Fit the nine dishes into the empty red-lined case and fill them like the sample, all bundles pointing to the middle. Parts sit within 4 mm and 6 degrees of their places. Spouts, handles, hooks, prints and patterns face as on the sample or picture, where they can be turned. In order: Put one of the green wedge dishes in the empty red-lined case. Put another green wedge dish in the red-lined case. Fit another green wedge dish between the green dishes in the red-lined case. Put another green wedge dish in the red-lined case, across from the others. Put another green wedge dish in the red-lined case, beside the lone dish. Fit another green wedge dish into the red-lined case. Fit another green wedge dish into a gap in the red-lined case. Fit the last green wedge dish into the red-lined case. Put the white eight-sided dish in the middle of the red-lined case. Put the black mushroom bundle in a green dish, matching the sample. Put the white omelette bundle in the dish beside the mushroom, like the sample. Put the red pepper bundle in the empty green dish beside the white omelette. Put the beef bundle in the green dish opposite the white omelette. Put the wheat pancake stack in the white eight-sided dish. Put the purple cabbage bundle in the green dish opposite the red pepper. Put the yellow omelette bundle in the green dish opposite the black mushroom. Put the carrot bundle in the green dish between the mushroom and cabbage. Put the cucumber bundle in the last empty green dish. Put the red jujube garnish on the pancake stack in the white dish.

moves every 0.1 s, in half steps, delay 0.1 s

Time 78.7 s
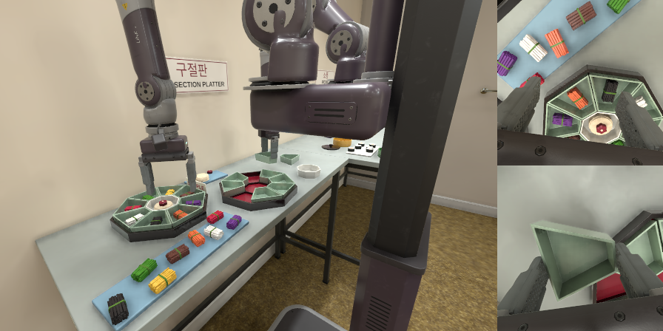C520 R514573485500600500533500406080e520446479 L449559378500600500400500491091e452432377

R425508417500516500500
R438506433500514500500
R452506452500510500500
R468504470500506500500
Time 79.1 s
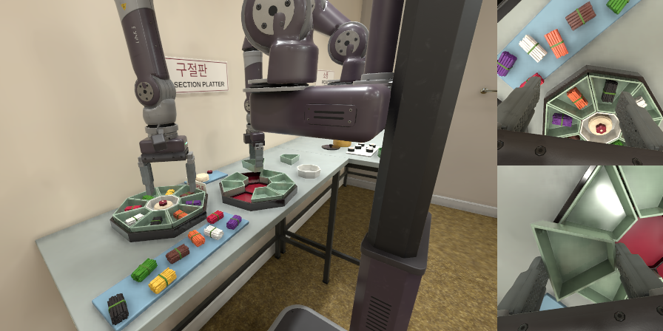C520 R501575469500600500523500403080e508449466 L449560378500600500400500491091e452432377

R483502485
R495500493500502500500
Re533508483
Re536508485
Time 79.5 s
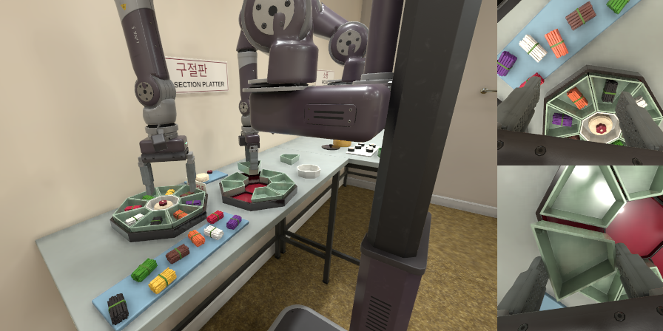C520 R498576467500600500522500402080e505449464 L449559378500600500400500491091e452432377

Re536508487
Re536508487
Re536508487
R505500503
R507500503e537508489
Re536506487
Re536506485
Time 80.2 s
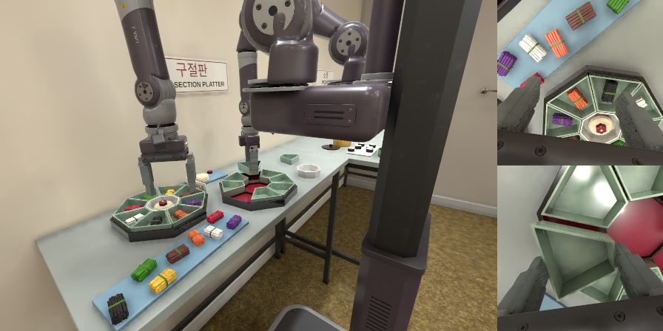C520 R498576468500600500522500402080e505449464 L449559378500600500400500491091e452432377

Re536506485
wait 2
R502506500
R500514500
R502524500
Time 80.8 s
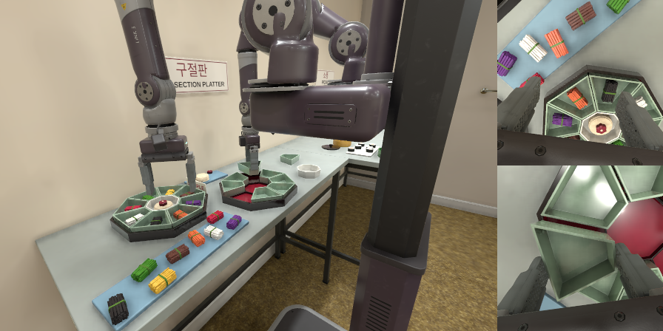C520 R498577468501600500522500402080e505451464 L449559378500600500400500491091e452432377

R502532500
R502530502
R502522502
R502514500
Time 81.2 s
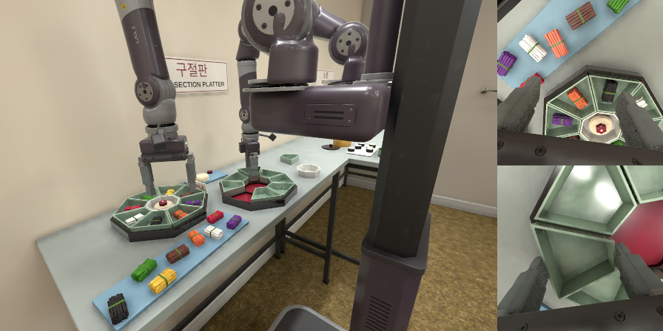C520 R498584468501600500522500402080e504458465 L449559378500600500400500491091e452432377

R502508500e519514494 Le498500500
Re519506494
hold
R502500500500500500500
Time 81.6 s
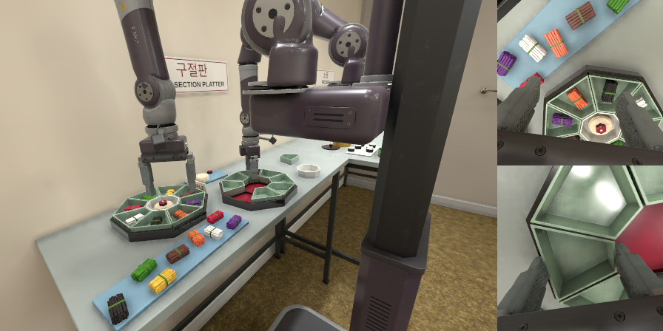C520 R498586468500600500522500402080e506459464 L449559378500600500400500491091e452432377

hold
hold
R502500500500500500511
hold
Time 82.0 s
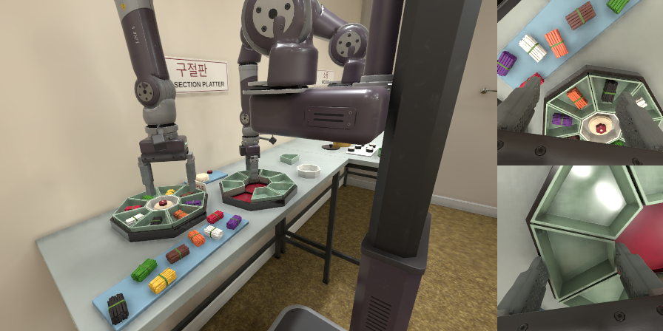C520 R498586468500600500522500402080e506459464 L449560378500600500400500491091e452432377

hold
hold
R502496500
R502486502
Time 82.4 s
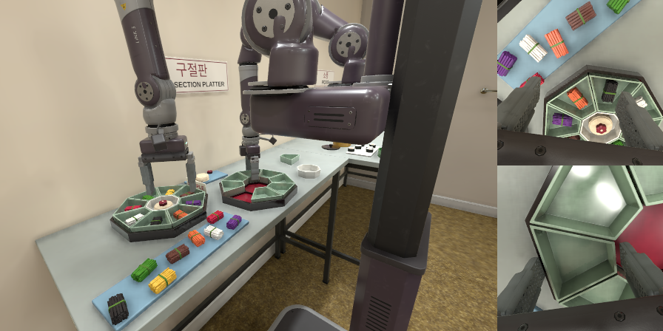C520 R498586468500600500522500402091e506459464 L449559378500600500400500491091e452432377

R505476505
R516470517500494500500
R531468533500486500500
R548472558500480500500
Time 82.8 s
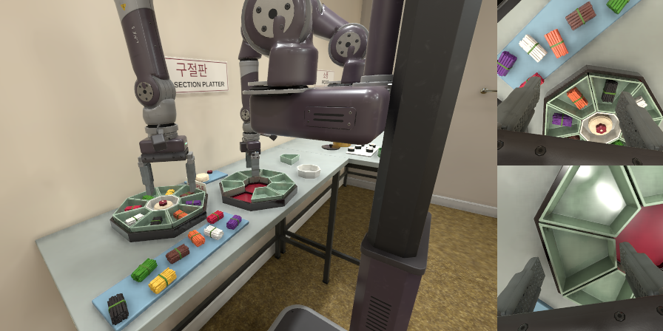C520 R500581471500600500525500403091e509453467 L449560378500600500400500491091e452432377

R564480577500474500500
R572490586500470500500
R572496590500468500500
R573500594500468498500
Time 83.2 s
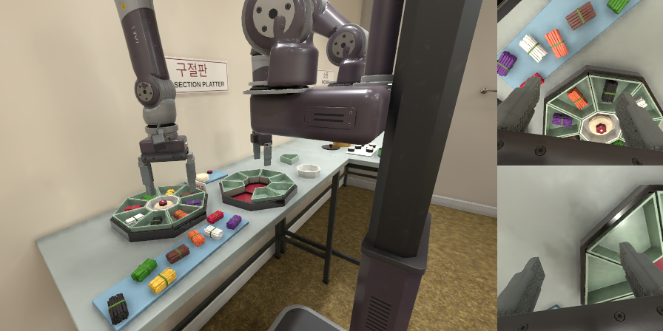C520 R514577487500600500545500410091e521450484 L449559378500600500400500491091e452432377

R574500596500468498500
R572502596502468500500
R570506596502468500500
R570508596500468500500
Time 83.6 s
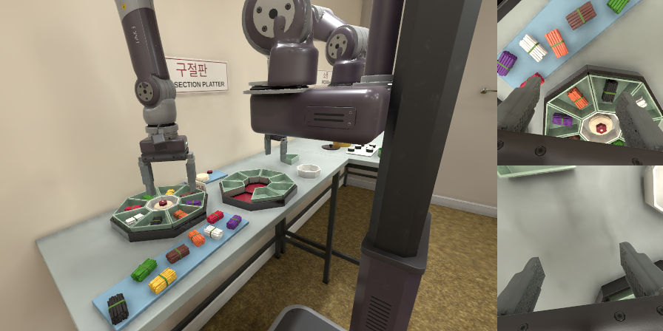C520 R530578507500600500565500424091e536452500 L449559378500600500400500491091e452432377

R567510595500470500500
R557510583500474500500
R549510562502480500500
R534506538502486500500
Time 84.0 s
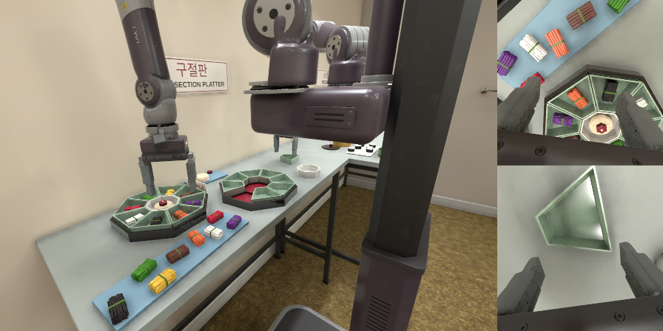C520 R543581526500600499580500440091e549456508 L450559378500600500400500491091e452432377

R520504521500492500500
R508502511502496500500
hold
hold
